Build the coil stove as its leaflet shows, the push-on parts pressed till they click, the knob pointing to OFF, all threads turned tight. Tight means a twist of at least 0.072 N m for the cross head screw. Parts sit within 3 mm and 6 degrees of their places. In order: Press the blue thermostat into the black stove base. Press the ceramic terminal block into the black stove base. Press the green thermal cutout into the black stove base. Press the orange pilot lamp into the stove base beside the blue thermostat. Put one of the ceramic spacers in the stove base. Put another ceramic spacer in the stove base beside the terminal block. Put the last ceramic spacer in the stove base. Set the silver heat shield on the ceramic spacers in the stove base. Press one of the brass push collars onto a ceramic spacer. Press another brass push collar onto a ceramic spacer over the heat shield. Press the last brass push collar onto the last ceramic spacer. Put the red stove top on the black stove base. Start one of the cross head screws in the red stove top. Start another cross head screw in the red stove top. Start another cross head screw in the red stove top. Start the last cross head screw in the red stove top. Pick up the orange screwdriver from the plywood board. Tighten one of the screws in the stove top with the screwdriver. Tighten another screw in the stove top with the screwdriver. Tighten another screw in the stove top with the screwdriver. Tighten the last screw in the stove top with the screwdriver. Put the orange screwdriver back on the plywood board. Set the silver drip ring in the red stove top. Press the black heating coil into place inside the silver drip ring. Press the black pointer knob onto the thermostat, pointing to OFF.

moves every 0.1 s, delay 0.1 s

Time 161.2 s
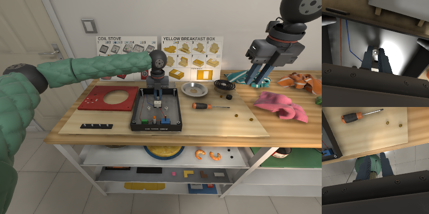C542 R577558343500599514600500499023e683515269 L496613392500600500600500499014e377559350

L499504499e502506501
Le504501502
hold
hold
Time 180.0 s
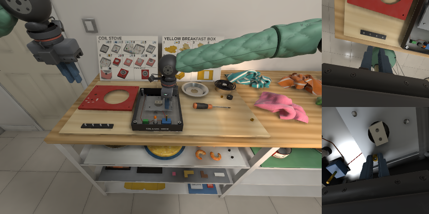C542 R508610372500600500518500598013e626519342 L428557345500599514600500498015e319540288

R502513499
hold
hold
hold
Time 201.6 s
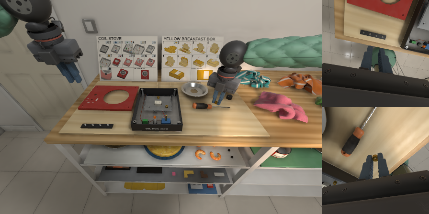C542 R558595363501600499573499432013e664516307 L427557345500599514600500498015e318540287

R436499507501519501500e448483550
R437498507500519501500e446485547
R438498507500519501500e444487544
R438498507501519500500e443489541
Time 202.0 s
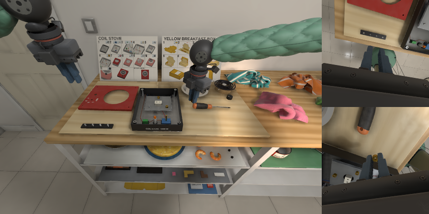C542 R531595366501600499552499415013e642507326 L427558345500599514600500498015e319540287

R439499507501518500500e442491537
R438499508500519501500e439492535
R440499508500519501500e441494530
R445499507501518501500e444496526
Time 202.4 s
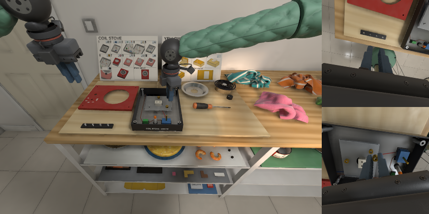C542 R505595370501600499527499404013e618502339 L428557345500599514600500499015e319540287

R452500505501516500500e449500522
R467502503501510500500e464503516
R482507501500504501500e478507511
Re491506506
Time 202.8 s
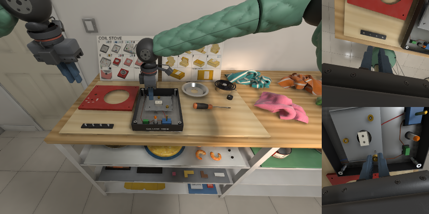C542 R487597372501600500508500400013e603501345 L428557345500599514600500498015e320540288

R500501499
R501498499501500500500
hold
hold
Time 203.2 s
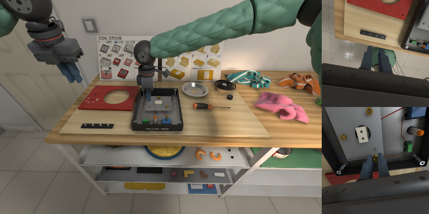C542 R486598372500600500508500400013e602501345 L428557345500599514600500498015e319540287

R501499499
hold
R503499499
R504499499
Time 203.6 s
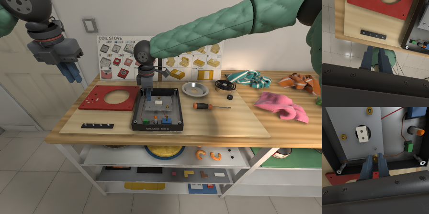C542 R486598372500600500508500400013e603501345 L428557345500599514600500498015e319540288

hold
hold
hold
hold
hold
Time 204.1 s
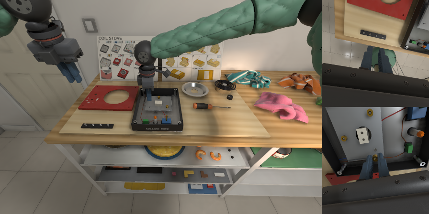C542 R486598372500600500508500400013e603501345 L428557345500599514600500498015e319540287

hold
hold
hold
R500498498
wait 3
R501507500
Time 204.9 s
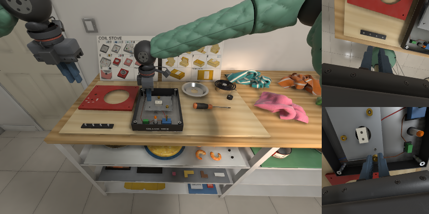C542 R486598372500600500508500400013e603501345 L428557345500599514600500498015e319540288

R501515500
R501521499
R501520499
R501517499
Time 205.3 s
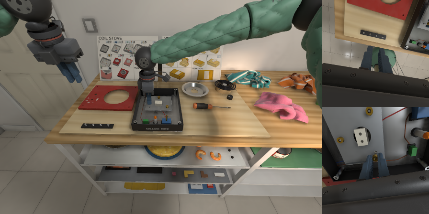C542 R486606373500600500508500400013e602506347 L428557345500599514600500498015e319540287

R501511498
R501505498
hold
hold
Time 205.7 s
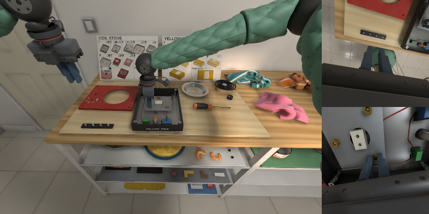C542 R486609372500600500508500400013e602507348 L428557345500599514600500498015e319540288

hold
R501501499
R501504499
R501507499
R501508499
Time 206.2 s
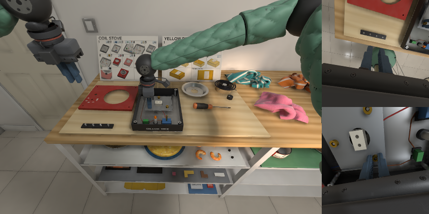C542 R486610373500600500508500400013e601508349 L428557345500599514600500498015e319540288

R501511499e494508505
R501513499
hold
hold
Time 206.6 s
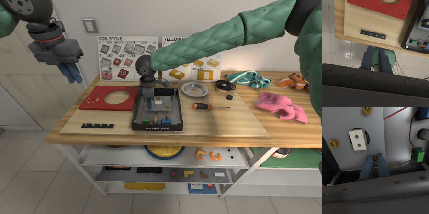C542 R486611373500600500508500400013e601508350 L428558345500599514600500499015e319540288

R502511499
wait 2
R502507499
R502504499
R502500499
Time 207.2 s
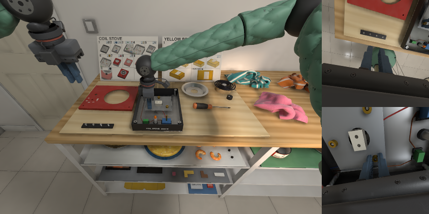C542 R486611373500600500508500400013e601508349 L428558346500599514600500498015e319540288

R502497499
hold
hold
hold
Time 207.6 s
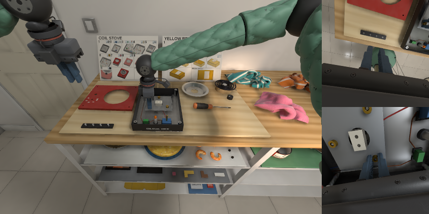C542 R486611372500600500508500400013e602508349 L428557345500599514600500498015e320540288

hold
hold
R501497499500500500510
R501497499500500500508
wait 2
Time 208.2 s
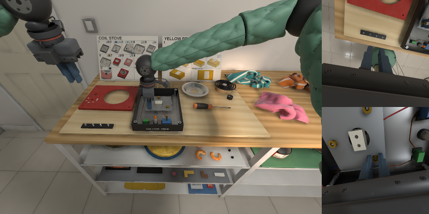C542 R486610372500600500508500400021e601508348 L428557345500599514600500498015e319540287

R501498499
hold
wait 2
R501491499 L499501505500500500508
R502481499 L495505513499500500530
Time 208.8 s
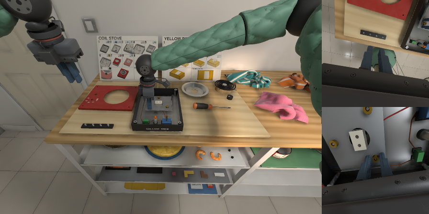C542 R486610372500600500508500400021e602507348 L428557345500599514600500498015e319540288

R503469498e504488494 L490510525498501500500
R508461496500499500500e507485491 L486514535497501500538
R522461492500491499500e521487486 L483518544497501500500
R538465487500482498500e536492482 L481521549497500500534
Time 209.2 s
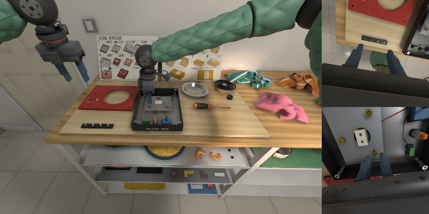C542 R488597372500600500509500400021e607500343 L423563357501599510600500498072e320544290

R550471484500477498500e545497478 L481522552497500500500
R555474482500476498500e549501476 L480521552497501500517
R557476481501475498500e550502472 L479522552497501501500
R556476481501474498500 L479520551498501501500
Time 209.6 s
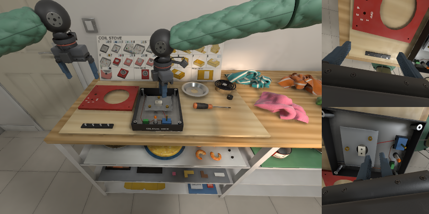C542 R509585365503600501541500409021e629498331 L414572379501600504600499497110e323547296

R556477481501474497500 L481519547498501501500
R557477481501474497500 L483517542498500501500
R556477481501475498500e548510461 L488512530499500500500
R557476481502474498500e548512457 L492507520499500500500
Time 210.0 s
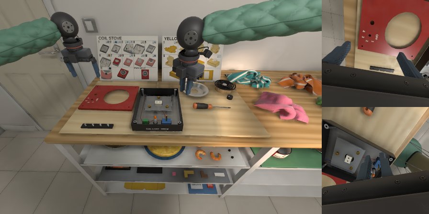C542 R531576358505600505572500430021e651501314 L406581398500600500600500496110e327550303

R556476480502474498500e547516455 L496501509
R555476481502475498500e544520455
R556477481502475499500e543524451
R554477482502475499500e540527451
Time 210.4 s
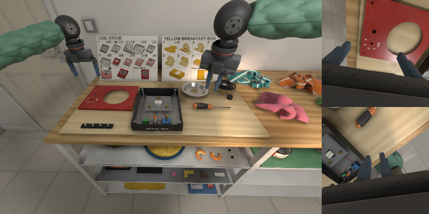C542 R554566350504599510592500461021e671509293 L404582402500600499600500496110e327550304

R551479484502477499500e533527454
R544481486501480499500e527524460
R533486489501485499500e518518471
R521491492501490499500
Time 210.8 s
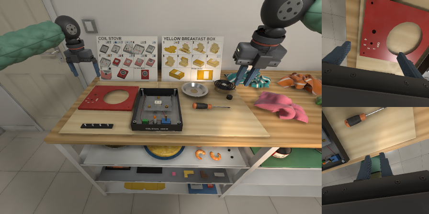C542 R574559344501599513600501492021e683519274 L404582402500600500600500496110e327551304

R510495496
hold
hold
R499498499500500500500
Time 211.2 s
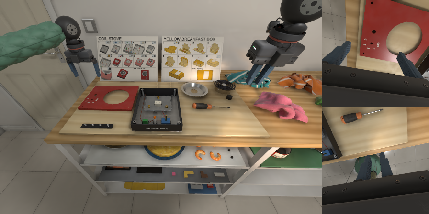C542 R578557343500599514600500498021e685521272 L404582402500600500600500496110e327551305

L500500498
L500505498
L500513499
L500523499e502506503
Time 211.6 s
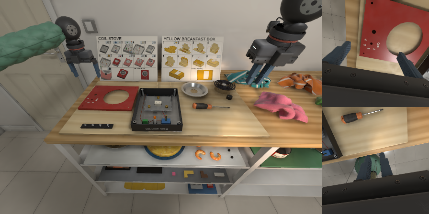C542 R578557343500599514600500498021e685521272 L404584402500600500600500496110e327552304

L500530499
L499533499
L499533499
L500533498501500500500
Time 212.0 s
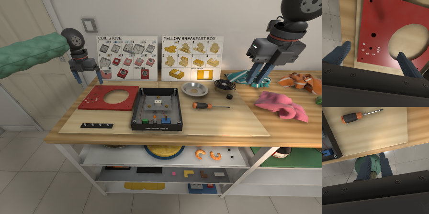C542 R578557343500599514600500498021e685521272 L404597402500600499600500496110e326555303

L500533498
L500531499e502509503
L500527499
L500521499
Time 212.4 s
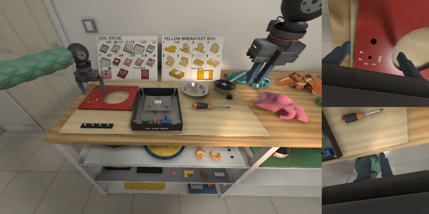C542 R578557343500599514600500498021e685521272 L404611402500600500600500496110e325559302

L500515499
L500506499
hold
hold
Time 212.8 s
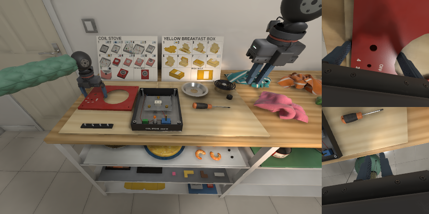C542 R578557343500599514600500498021e685521272 L403617402500600500600500496110e325561302

L501498499500500500460
L500498499500500500460
L500498499500500500460
L500498499500500500460
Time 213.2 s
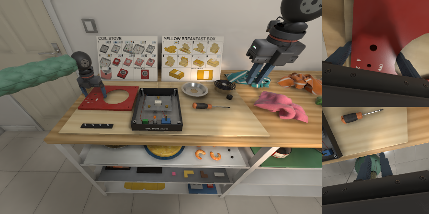C542 R578557343500599514600500498021e685521272 L403617402500600500600500496099e325561302

L501498499500500500490
L501498499500500500490
L500498499500500500490
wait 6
L501498500
hold
hold
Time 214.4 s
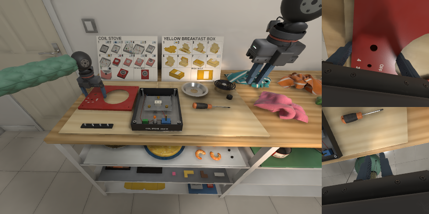C542 R578557343500599514600500498021e685521272 L404617402500600500600500496099e326561302

hold
L500491499
L500484499
L501473499
L501463499
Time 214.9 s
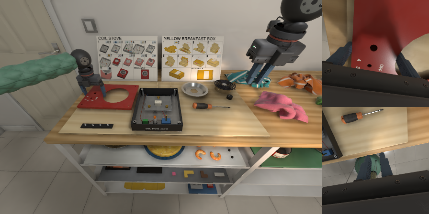C542 R578557343500599514600500498021e685521271 L403612402499600500600501496099e326559302

L502456499
L504459496500499498500e503487506
L513466487500492499500
L524475476500484499500
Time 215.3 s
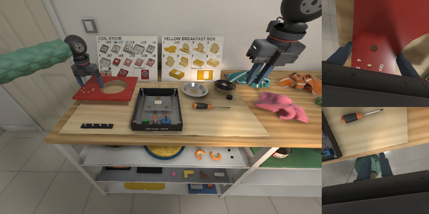C542 R578557343500599514600500498021e685521271 L406597400499600500600501501099e326555303

L537487466500478499500
L546494460500474498500
L553498457500472498500e509500513
L556498457500472498500e512498517
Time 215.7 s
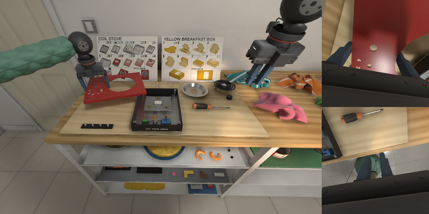C542 R578558343500599514600500498021e685521272 L423594385499600500592501538099e327554305

L558497459500472498500e517496523
L558498460500472498500
L561497463500473498500
L563497464500472498500
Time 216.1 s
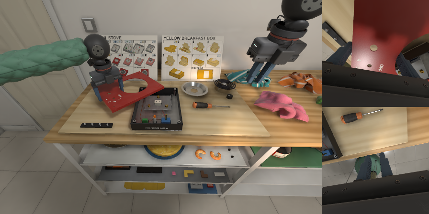C542 R578556343500599514600500498021e685521272 L447593369499600500568500573099e334551315

L565498465500472499500
L566498467501472499500e544494544
L567498470501472499500e549493545
L562497475501474498500e551495541
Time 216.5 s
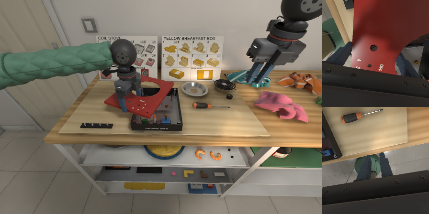C542 R577557343500599514600500498021e684521272 L475594355499600500532501595099e352549333

L541498483501483498500e537499527
L515497493501494499500e514500510
L502497498501498499500
L501497499
